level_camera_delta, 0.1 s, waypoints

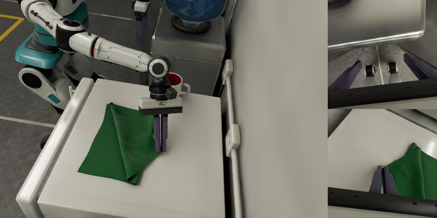R 61 700 525, 9 86 -50, -98 -2 -21, 6. L -40 642 1123, 0 100 0, -12 0 -99, 128. Camera 717, 7 70 71, 99 -10 0

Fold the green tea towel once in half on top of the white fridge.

R497502499501500500495 L500500500
